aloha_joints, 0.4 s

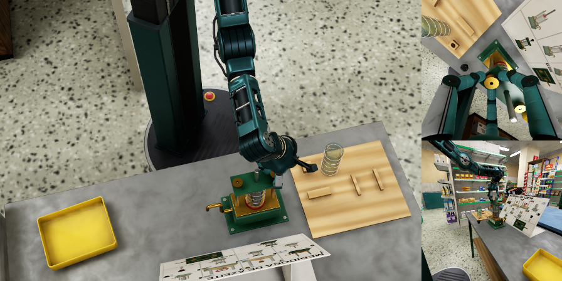R joints 56 45 43 37 -103 71, 414 -377 223, 0 0 -100, -55 -83 0, 28, tips 0 -23 152, 20 11 152, -19 11 151. Torso joints 842. Base. Camera 599 -1050 1668, -23 42 -88, 90 42 -4
[0.974, 0.778, 0.759, 0.653, -1.789, 1.246, 0.19, 0.000, -0.023, 0.152, 0.020, 0.011, 0.152, -0.019, 0.011, 0.151, 0.842, 0.000, 0.000, 0.000]

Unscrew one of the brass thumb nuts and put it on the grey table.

[0.967, 0.531, 1.226, 0.605, -1.417, 2.078, 0.22, 0.000, -0.025, 0.152, 0.022, 0.012, 0.152, -0.022, 0.012, 0.152, 0.842, 0.000, 0.000, 0.000]
